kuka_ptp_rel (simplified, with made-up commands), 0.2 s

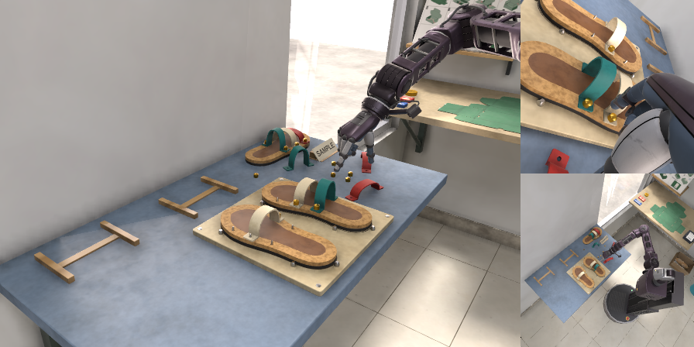R joints 98 77 -122 123 65 -32 19, 418 -230 90, 1 1 -100, 80 60 1, 61, tips 13 -11 103, 13 89 104, 5 37 62, -8 34 55, -18 33 50. Torso joints 718. Base. Camera 521 714 513, 10 -89 -44, -99 -12 2

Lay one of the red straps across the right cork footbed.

PTP_REL {A1 -2.52, A2 4.79, A3 -0.60, A4 -1.20, A5 9.64, A6 2.73, A7 -18.29}
